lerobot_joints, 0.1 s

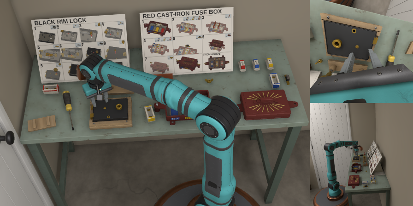R joints -73 -1 103 -1 76 28, 232 563 89, 2 3 -100, -71 70 1, 44. Camera -770 -70 1521, 58 22 -78, 31 -95 -4
{"j1.pos": -73.3, "j2.pos": -1.2, "j3.pos": 103.3, "j4.pos": -0.7, "j5.pos": 75.8, "j6.pos": 28.2, "grip.pos": 40}

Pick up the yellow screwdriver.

{"j1.pos": -73.7, "j2.pos": -0.3, "j3.pos": 102.3, "j4.pos": -0.4, "j5.pos": 72.3, "j6.pos": 7.0, "grip.pos": 40}
